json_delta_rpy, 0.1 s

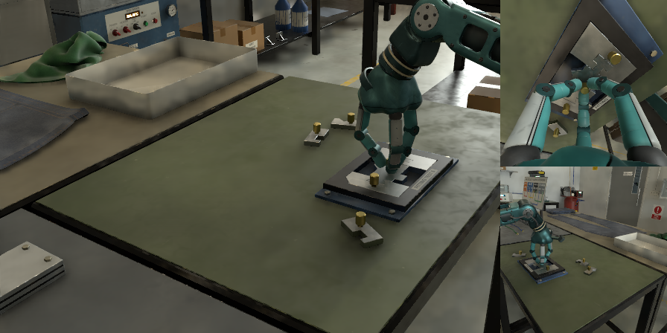R 374 -66 894, -5 0 -100, -100 -8 5, 12, tips 0 -12 152, 13 8 153, -13 7 154. Base. Camera 51 786 1336, 52 -73 -44, -83 -55 -5

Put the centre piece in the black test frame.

{"arm": {"grip": 0.12, "thumb": {"thumb_x": 0.0, "thumb_y": -3.2, "thumb_z": 0.4}, "index": {"index_x": 1.9, "index_y": 1.2, "index_z": -0.1}, "middle": {"middle_x": -2.5, "middle_y": 1.3, "middle_z": -0.1}}}
